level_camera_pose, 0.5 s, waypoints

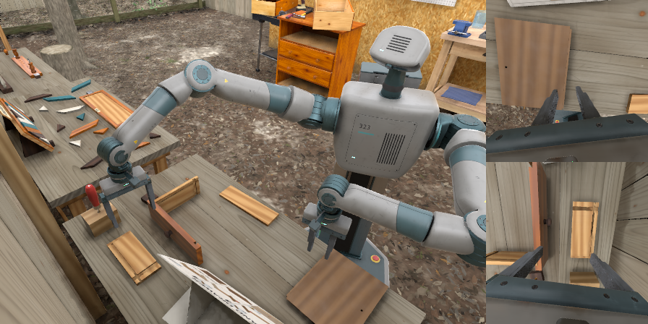R -364 777 705, 0 100 0, -79 0 -61, 120. L 239 828 597, 0 100 0, -86 0 52, 45. Base. Camera 911, 0 62 79, 100 0 0
R409694426500600500421500439120 L560707399500600500414500552045 B500500500

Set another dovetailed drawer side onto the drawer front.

B497444563
